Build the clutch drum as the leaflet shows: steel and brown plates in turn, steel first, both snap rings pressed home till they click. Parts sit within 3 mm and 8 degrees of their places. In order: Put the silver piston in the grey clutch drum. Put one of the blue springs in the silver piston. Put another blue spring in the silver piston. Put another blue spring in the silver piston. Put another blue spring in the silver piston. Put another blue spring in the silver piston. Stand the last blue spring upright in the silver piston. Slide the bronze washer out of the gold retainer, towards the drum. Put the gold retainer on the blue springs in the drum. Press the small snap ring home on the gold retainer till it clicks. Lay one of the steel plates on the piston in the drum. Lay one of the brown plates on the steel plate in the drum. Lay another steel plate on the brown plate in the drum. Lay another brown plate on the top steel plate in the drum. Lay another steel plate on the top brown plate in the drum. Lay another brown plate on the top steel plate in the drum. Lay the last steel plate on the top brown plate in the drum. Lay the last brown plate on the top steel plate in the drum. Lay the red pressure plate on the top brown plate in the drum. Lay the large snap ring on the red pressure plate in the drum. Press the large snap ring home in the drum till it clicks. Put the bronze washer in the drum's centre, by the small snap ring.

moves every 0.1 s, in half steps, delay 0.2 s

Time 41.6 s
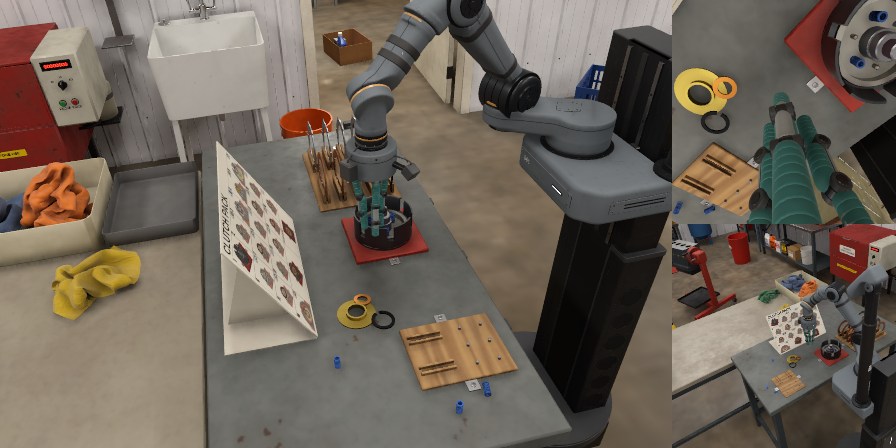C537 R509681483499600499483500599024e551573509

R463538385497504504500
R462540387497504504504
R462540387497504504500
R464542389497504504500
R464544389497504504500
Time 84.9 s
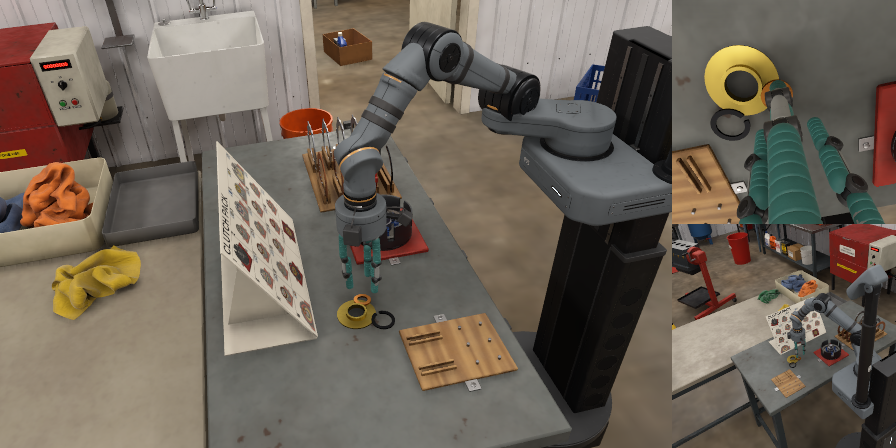C537 R504703465499600497433502574048e540591496

hold
hold
hold
R500516502495500503500
R498532502493500505500
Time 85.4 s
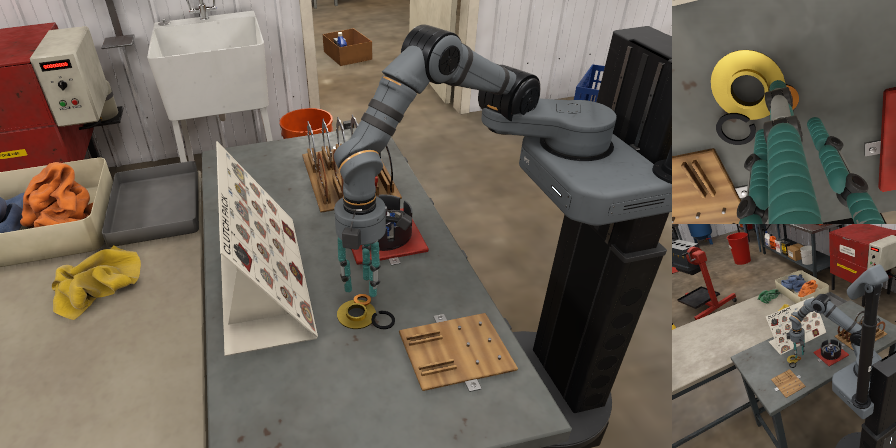C537 R503704465499600496433502574048e540592495

R496536501493500503500
R496530499495500503500
R498524498
R500514498
R500508500498500500500
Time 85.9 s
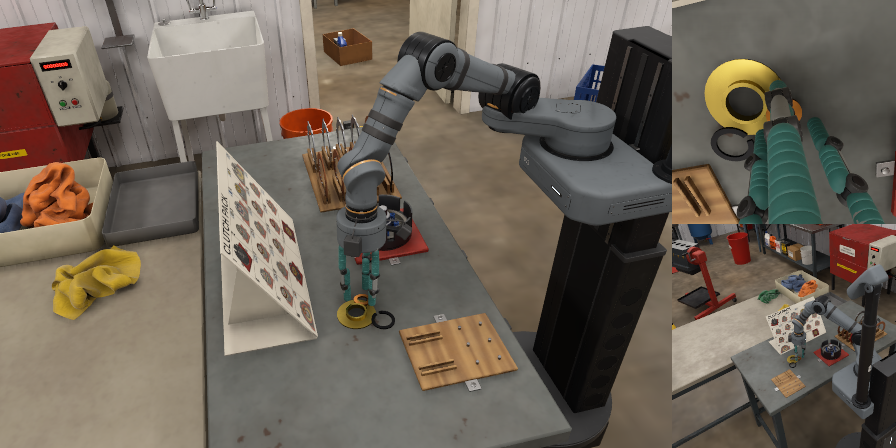C537 R502711465496600491432504574048e539595496

R500504500
hold
hold
R500504500500500500480
hold
hold
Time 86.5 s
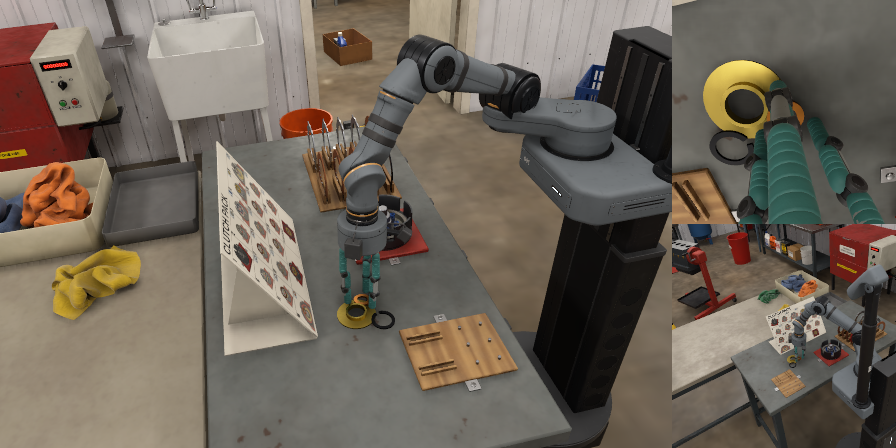C537 R502713465496599490433504574048e538597496

R498502498
hold
hold
hold
hold
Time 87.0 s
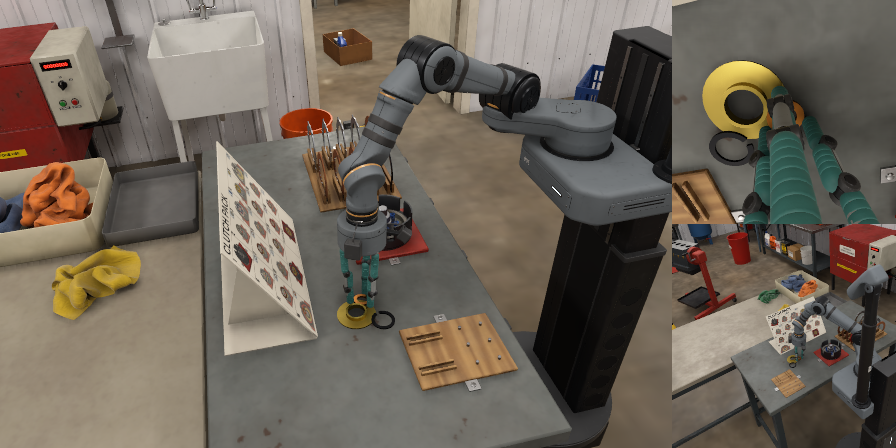C537 R502713465496599491433504574036e538597496

hold
hold
R507482526509500496500
R517470550516500493500
R518488554518500491500
R516516546518500493500
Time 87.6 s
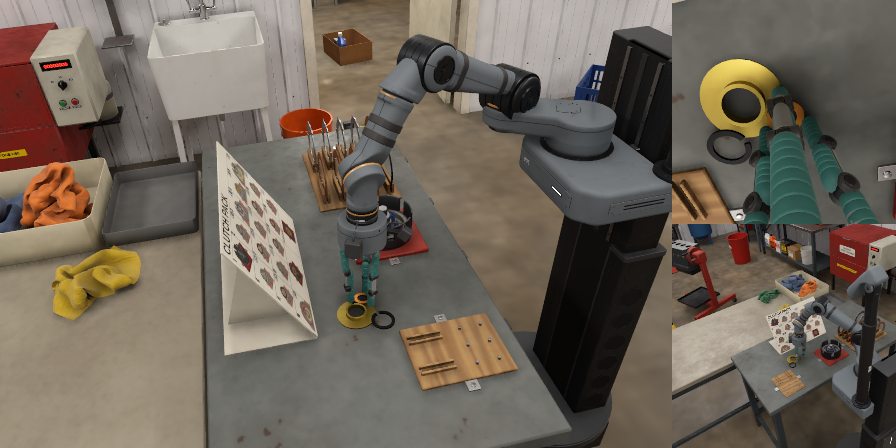C537 R503712467497600493432503574036e538595496

R507522526511500496500
R502512509
hold
hold
R500500500
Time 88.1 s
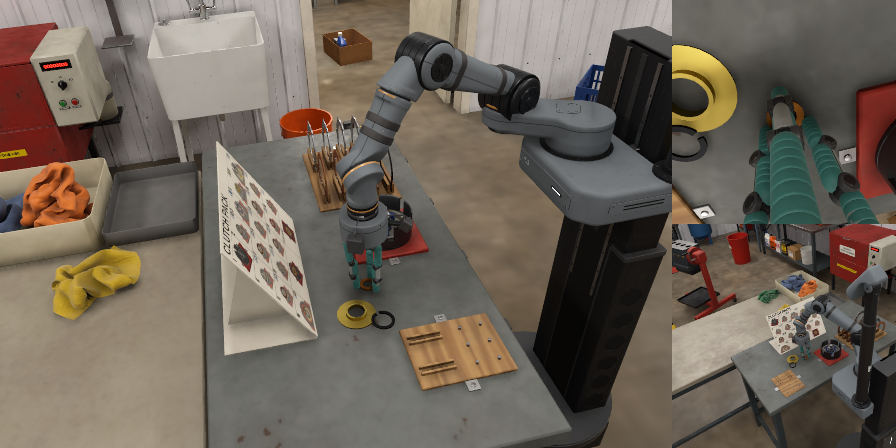C537 R506713476502600504432498574036e537595496

hold
hold
R500504500
R500510500
R500512500
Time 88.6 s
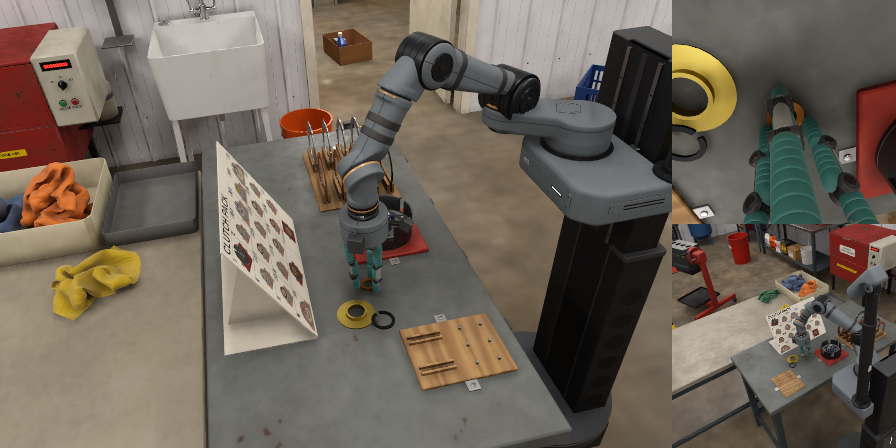C537 R506713476502600504432498574036e537595496

R500500500
hold
hold
hold
hold
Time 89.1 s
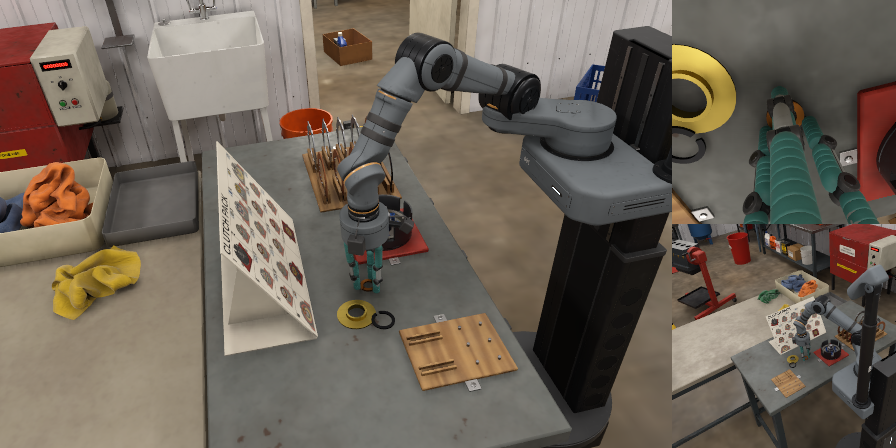C537 R506714476501600504432498574036e537596496

hold
R500500500500500500510
hold
hold
hold
hold
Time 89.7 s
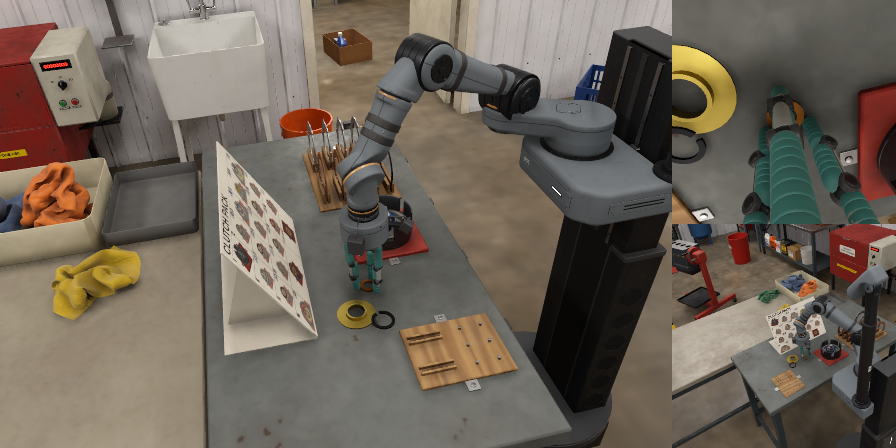C537 R506714476502600504433498574040e537596496

R500492500
R500480500500500498505
R496468487
R486462467498500502510
R479466441
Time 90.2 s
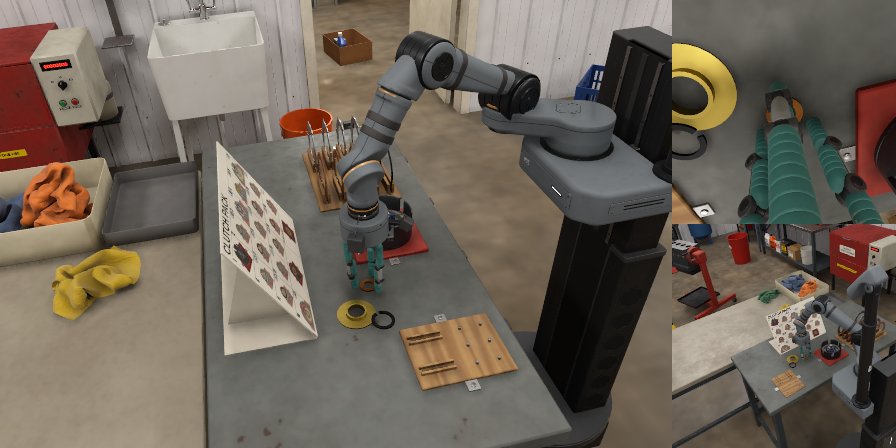C537 R506712476502600504432499574046e538595497

R472476421495500503500
R472486419
R478490435498500502500
R485494459
R492498480498500502503
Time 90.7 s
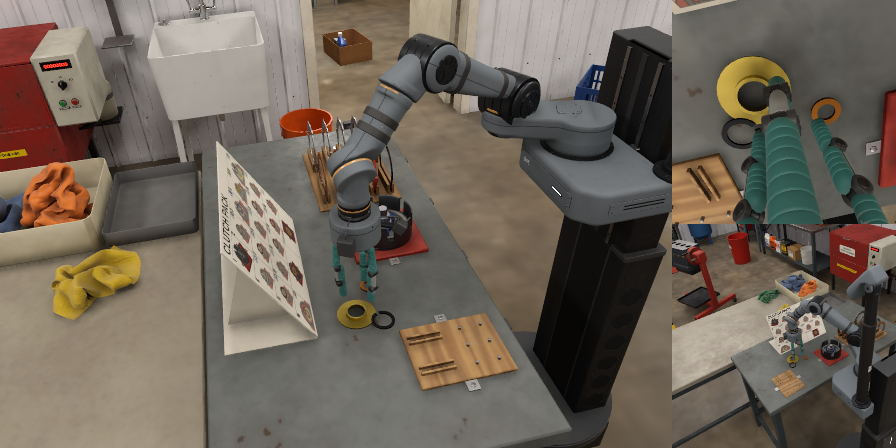C537 R501704461501600501433500574056e538595489

hold
hold
hold
hold
hold
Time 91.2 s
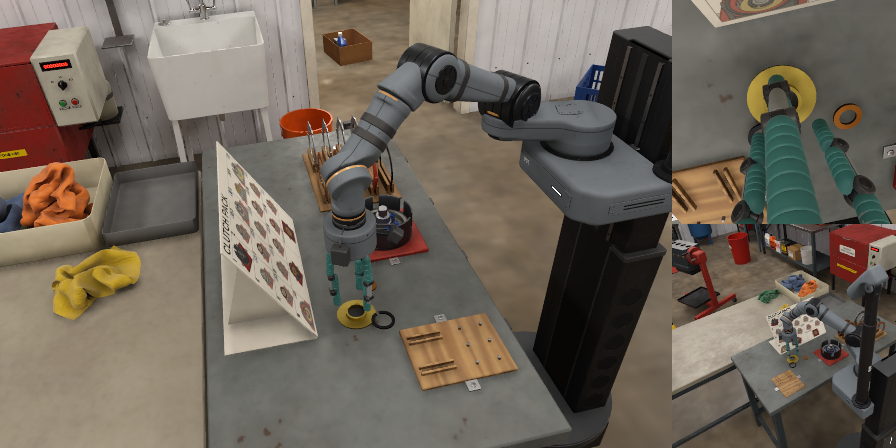C537 R498703455500600500433500574059e537597485

R502518500
R502536500
R502538500
R500532500
R500522500
R500514500
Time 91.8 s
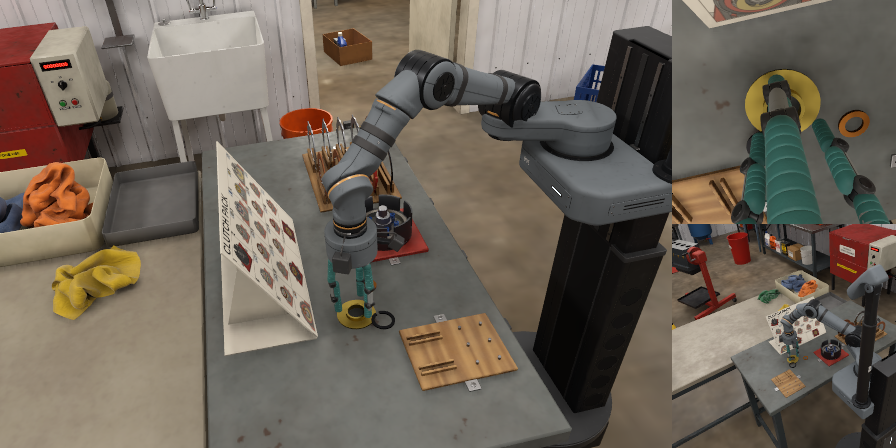C537 R499709455500600500433500574059e536600484

R500508500
hold
R500502500
R500502500500500500478
hold
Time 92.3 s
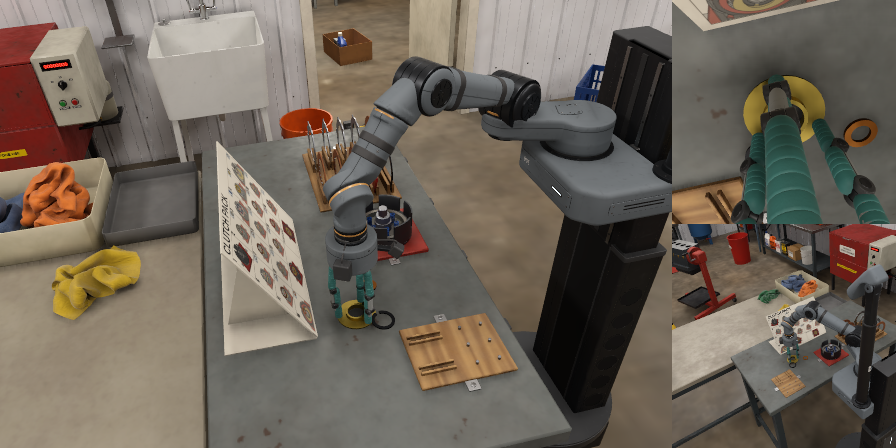C537 R499712455500600500433500574059e535602484

hold
hold
hold
hold
hold
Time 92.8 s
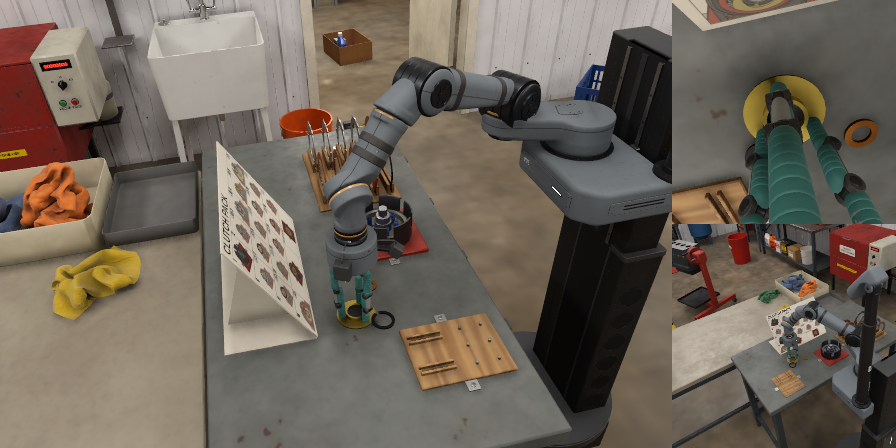C537 R499713455500600500433500574044e535602484

hold
hold
hold
R493498503500500500504
R484496507
R476494510
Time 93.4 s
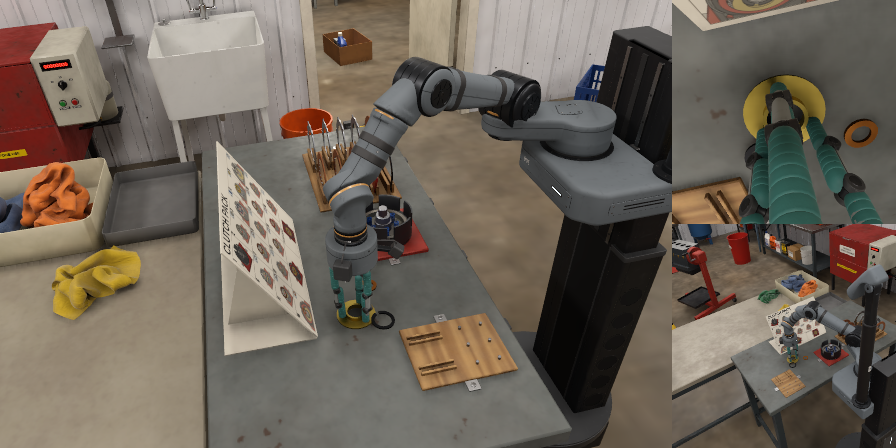C537 R499713455500600500432500574044e535602484

R477486514
R491462525
R509436540
R524430566
R534436590
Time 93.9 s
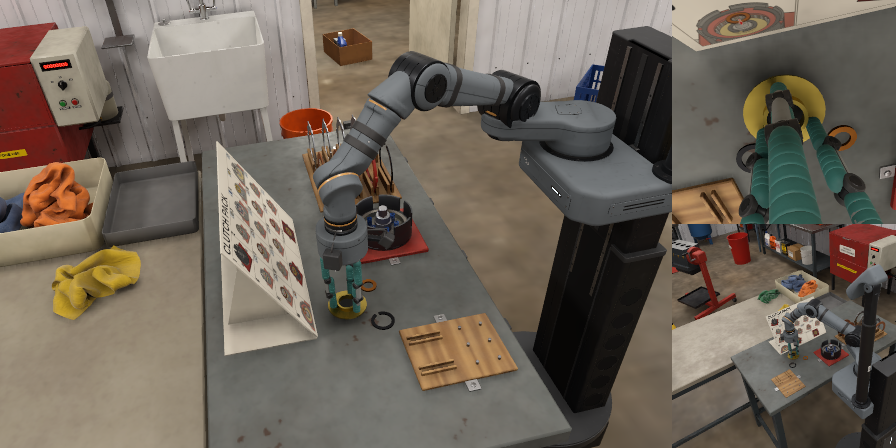C537 R495705461499600500432500574044e535597489

R538444601
R540448603
R541454605
R541460605
R541464607
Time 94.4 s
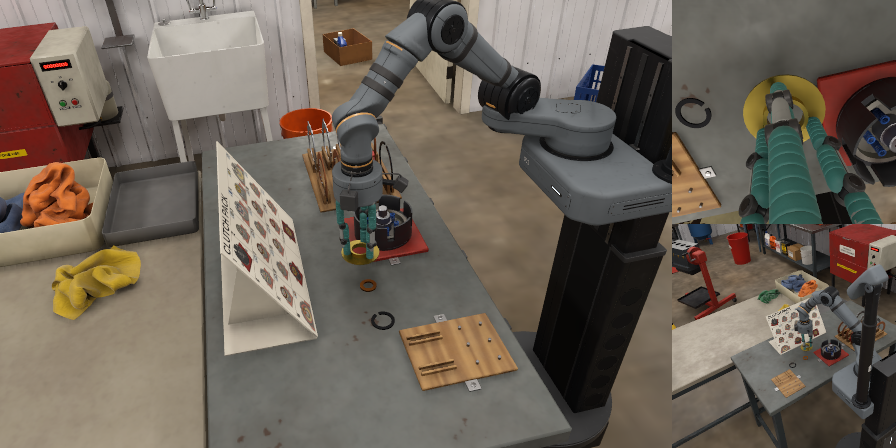C537 R504691485499600499432500574044e543582506

R542472610
R542488610
R538506601e528492566
R526532568
R512550533
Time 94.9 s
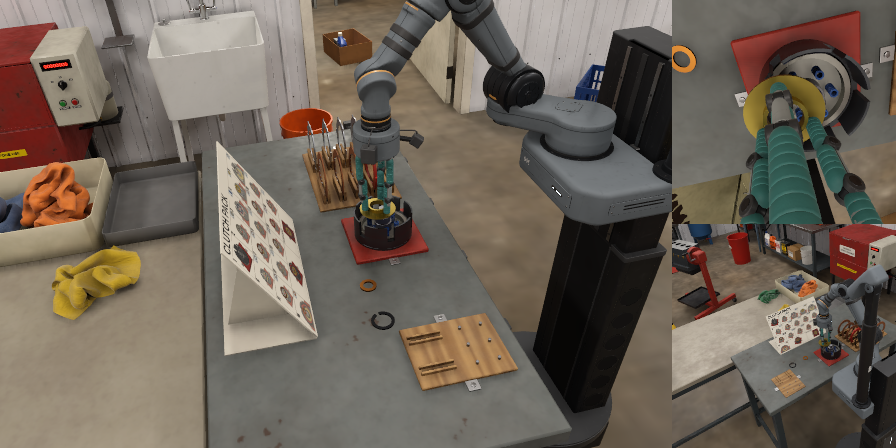C537 R515684514499600500432500574043e555571527

R502538509
R500516502
hold
hold
hold
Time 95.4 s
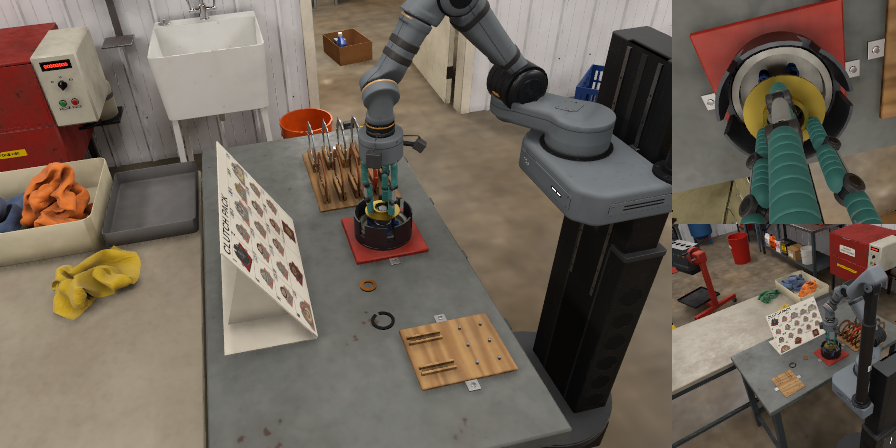C537 R517692521500600500432500574043e554573532

hold
hold
hold
R500508500
R500516500
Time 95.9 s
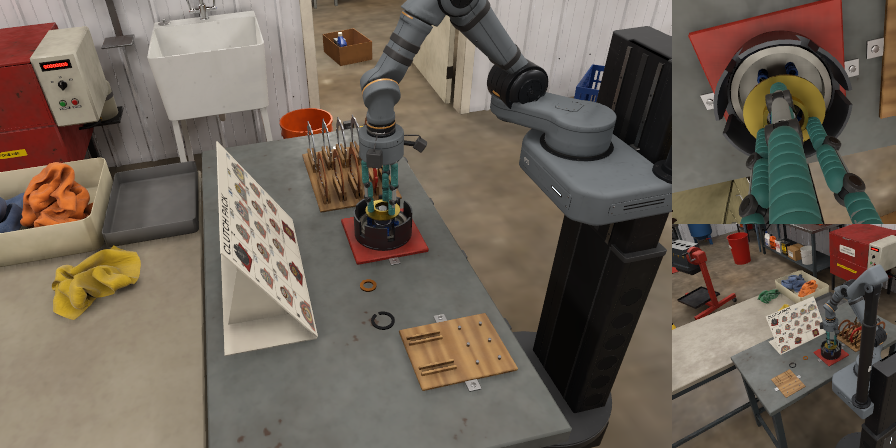C537 R518692521500600500432500574043e554573532

R500518500
R500514500
R500514500
R500516500
R500516500
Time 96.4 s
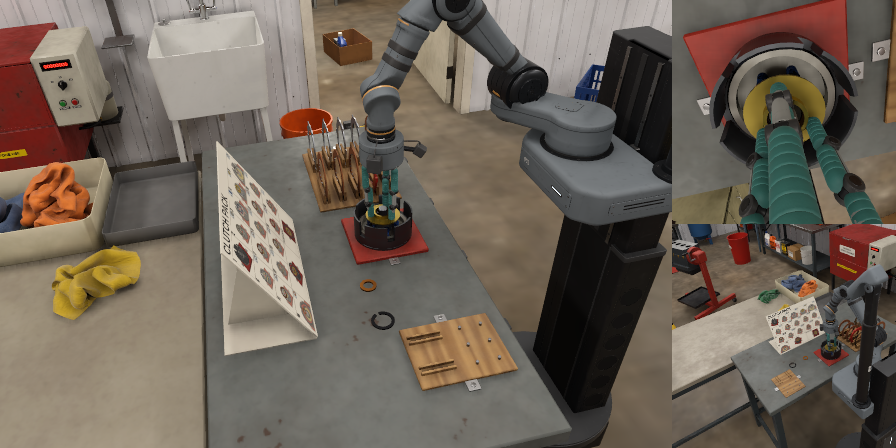C537 R517696521500600500432500574043e552575532

R500514500
hold
R500502500
hold
hold
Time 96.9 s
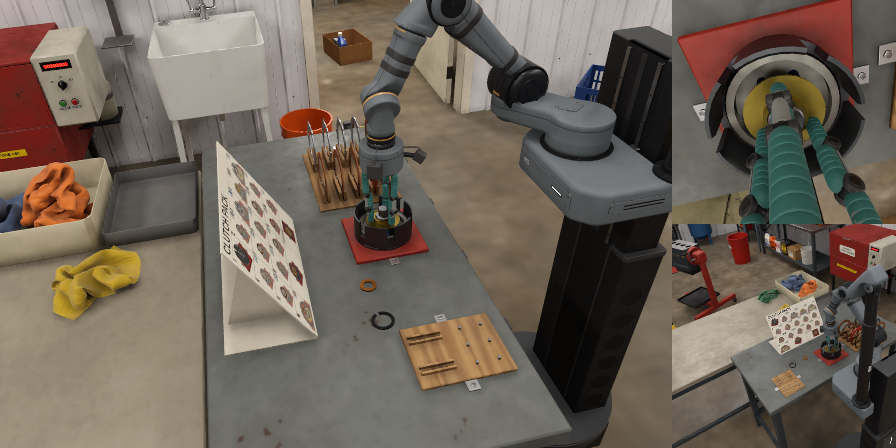C537 R517700521500600500432500574043e550577531

R500500500500500500510
hold
hold
hold
R500496500
R500476500
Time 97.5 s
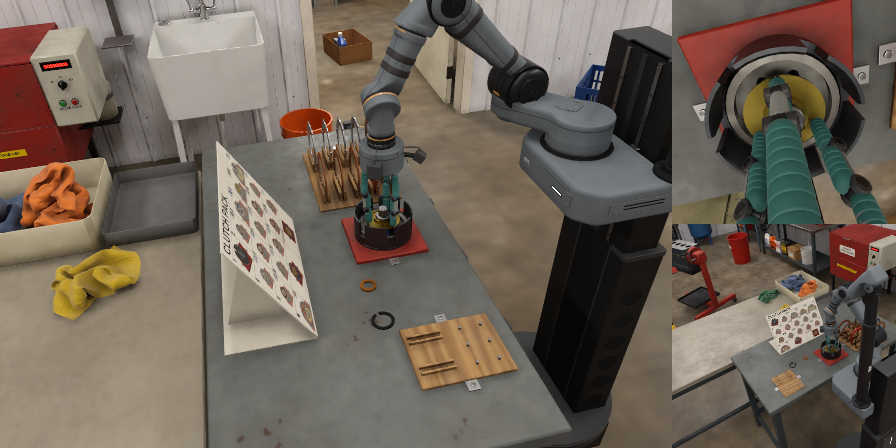C537 R517700521500600500432500574054e550578531

R500454498
R501432492500502500500
R500422480500506500503
R495440442500508498500
R492470403500510498500
